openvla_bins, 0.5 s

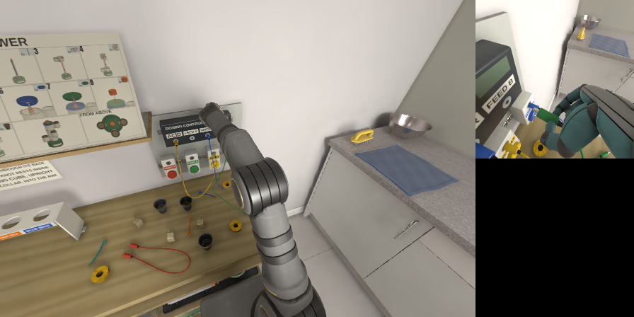R -51 -78 757, -36 33 87, 93 4 37, 2, tips 15 28 90, 16 48 91, 5 37 53. Base. Head -20 40. Camera 744, 0 -77 -64

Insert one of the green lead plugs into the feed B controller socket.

126 128 141 130 125 126 0 128 122 133 127 133 132 128 129 127 128 128 128 128 128
